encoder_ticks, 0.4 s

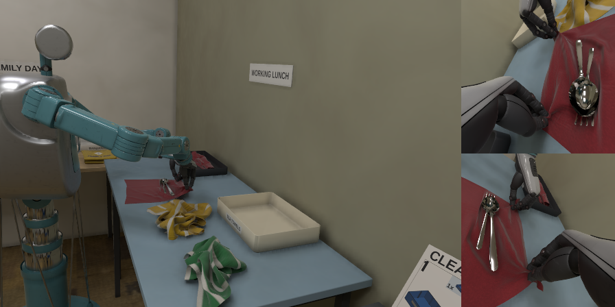R joints 74 36 -85 85 70 -44 6, 560 -124 52, 0 0 -100, 71 71 0, 0, tips 13 39 126, 23 49 125, 6 52 127. L joints 47 16 -39 73 49 -64 -22, 573 87 14, 0 -1 -100, -64 76 -1, 0, tips 14 -39 123, 21 -50 125, 4 -50 124. Torso joints 345. Base. Camera 165 -1489 551, 38 89 -24, 92 -38 5
2892,2463,1077,3015,2842,1552,2117,0,13,39,126,23,49,125,6,52,127,2584,2225,1606,2874,2603,1322,1800,0,14,-39,123,21,-50,125,4,-50,124,345,0,0,2048

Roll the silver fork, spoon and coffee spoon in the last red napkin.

2893,2463,1077,3015,2842,1551,2117,0,18,72,112,18,30,116,5,39,120,2585,2237,1609,2898,2605,1302,1812,0,18,-63,113,19,-35,118,5,-44,121,345,0,0,2048
